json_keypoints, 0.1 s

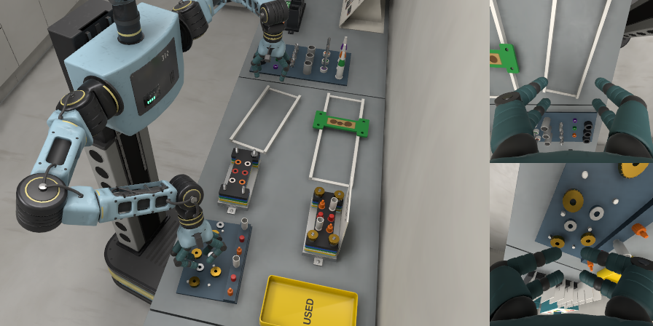R 433 -311 68, 26 -22 -94, 64 77 0, 21, tips 19 -19 109, 19 19 109, -19 19 109, -19 -18 109. L 296 355 171, 0 0 -100, -96 -27 0, 67, tips 19 41 131, 19 -41 131, -19 -41 131, -19 41 131. Base. Camera 798 -768 1115, -31 58 -75, 88 47 1
{"right": {"points": [401.5, -284.6, 180.4, 419.6, -326.8, 67.6, 446.2, -295.0, 67.6], "thumb": [18.6, -18.9, 109.2], "index": [18.6, 18.8, 109.3], "middle": [-18.6, 18.6, 109.0], "ring": [-18.6, -18.3, 109.0]}, "left": {"points": [296.1, 354.9, 290.8, 254.0, 343.6, 170.9, 337.5, 366.6, 170.7], "thumb": [18.6, 41.4, 130.6], "index": [18.6, -41.4, 130.9], "middle": [-18.6, -41.2, 131.0], "ring": [-18.6, 41.5, 131.0]}, "base": [0.0, 0.0, 0.000]}

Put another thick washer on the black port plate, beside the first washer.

{"right": {"points": [400.3, -284.4, 170.0, 418.2, -326.8, 57.2, 445.1, -294.7, 57.2], "thumb": [18.6, -18.8, 109.2], "index": [18.6, 19.2, 109.2], "middle": [-18.6, 18.2, 108.9], "ring": [-18.6, -18.2, 108.9]}, "left": {"points": [296.1, 354.7, 290.8, 253.5, 343.4, 170.9, 338.0, 366.7, 170.8], "thumb": [18.6, 41.5, 130.5], "index": [18.6, -42.7, 130.9], "ring": [-18.6, 42.1, 130.9]}, "base": [-0.1, -0.3, 0.000]}
